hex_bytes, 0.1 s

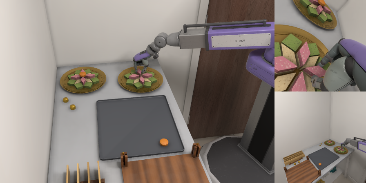R 29 892 1338, 1 100 0, -98 1 21, 3, tips 15 32 122, 15 66 123, 7 33 70, -8 28 64, -17 31 56. Camera 1753, 1 61 79, 100 -2 0

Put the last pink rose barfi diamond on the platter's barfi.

800800800800800800FFF800800800800800800800800800800800800800800800
